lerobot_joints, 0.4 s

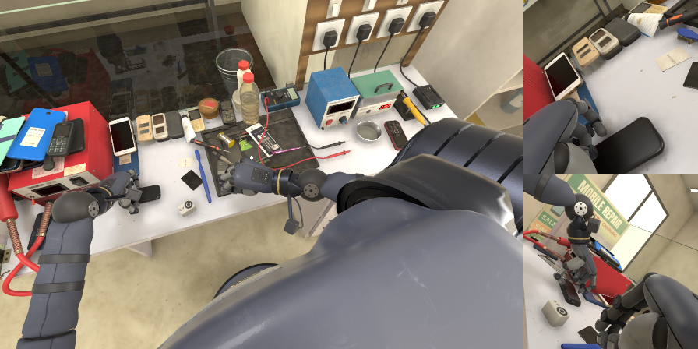R joints -24 45 -25 123 66 -3 -42, 367 -114 86, 47 43 -77, 56 52 64, 0, tips 15 40 125, 24 51 126, 7 51 126, -10 40 66, -22 39 59. L joints 18 20 -33 94 25 -61 11, 528 93 10, -4 -9 -100, -91 41 0, 31, tips 16 -15 108, 16 -78 107, 6 -44 69, -10 -40 60, -21 -39 56. Torso joints 729. Base. Head -35 62. Camera 102 -37 661, 38 -27 -89, -58 -82 0
{"right_j1.pos": -23.6, "right_j2.pos": 45.1, "right_j3.pos": -25.2, "right_j4.pos": 123.0, "right_j5.pos": 66.3, "right_j6.pos": -3.2, "right_j7.pos": -41.9, "right_grip.pos": 0, "right_thumb_x.pos": 15.1, "right_thumb_y.pos": 40.3, "right_thumb_z.pos": 124.6, "right_index_x.pos": 23.9, "right_index_y.pos": 51.3, "right_index_z.pos": 125.7, "right_middle_x.pos": 6.7, "right_middle_y.pos": 51.1, "right_middle_z.pos": 125.6, "right_ring_x.pos": -9.8, "right_ring_y.pos": 40.4, "right_ring_z.pos": 65.8, "right_little_x.pos": -21.5, "right_little_y.pos": 39.4, "right_little_z.pos": 59.3, "left_j1.pos": 17.8, "left_j2.pos": 20.0, "left_j3.pos": -33.4, "left_j4.pos": 94.3, "left_j5.pos": 25.0, "left_j6.pos": -60.8, "left_j7.pos": 11.3, "left_grip.pos": 32, "left_thumb_x.pos": 16.2, "left_thumb_y.pos": -15.2, "left_thumb_z.pos": 107.6, "left_index_x.pos": 16.2, "left_index_y.pos": -78.1, "left_index_z.pos": 107.4, "left_middle_x.pos": 6.4, "left_middle_y.pos": -44.1, "left_middle_z.pos": 69.4, "left_ring_x.pos": -9.8, "left_ring_y.pos": -40.3, "left_ring_z.pos": 60.5, "left_little_x.pos": -21.3, "left_little_y.pos": -39.3, "left_little_z.pos": 55.6, "t1.pos": 729.4, "forward.pos": 0.0, "left.pos": 0.0, "turn_left.pos": 0.0, "pan.pos": -35.3, "tilt.pos": 62.4}

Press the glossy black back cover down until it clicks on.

{"right_j1.pos": -23.7, "right_j2.pos": 45.0, "right_j3.pos": -25.1, "right_j4.pos": 123.0, "right_j5.pos": 66.2, "right_j6.pos": -3.3, "right_j7.pos": -41.9, "right_grip.pos": 0, "right_thumb_x.pos": 15.6, "right_thumb_y.pos": 50.9, "right_thumb_z.pos": 120.7, "right_index_x.pos": 22.3, "right_index_y.pos": 45.2, "right_index_z.pos": 123.4, "right_middle_x.pos": 5.8, "right_middle_y.pos": 45.7, "right_middle_z.pos": 122.6, "right_ring_x.pos": -9.8, "right_ring_y.pos": 40.4, "right_ring_z.pos": 62.8, "right_little_x.pos": -20.5, "right_little_y.pos": 39.4, "right_little_z.pos": 56.3, "left_j1.pos": 12.7, "left_j2.pos": 26.6, "left_j3.pos": -30.0, "left_j4.pos": 103.3, "left_j5.pos": 28.5, "left_j6.pos": -55.4, "left_j7.pos": 9.0, "left_grip.pos": 32, "left_thumb_x.pos": 16.1, "left_thumb_y.pos": -15.1, "left_thumb_z.pos": 107.6, "left_index_x.pos": 16.3, "left_index_y.pos": -77.7, "left_index_z.pos": 107.5, "left_middle_x.pos": 6.4, "left_middle_y.pos": -43.5, "left_middle_z.pos": 74.3, "left_ring_x.pos": -9.8, "left_ring_y.pos": -39.9, "left_ring_z.pos": 65.2, "left_little_x.pos": -21.4, "left_little_y.pos": -39.3, "left_little_z.pos": 58.5, "t1.pos": 729.4, "forward.pos": -0.1, "left.pos": 0.0, "turn_left.pos": 0.0, "pan.pos": -35.3, "tilt.pos": 62.4}
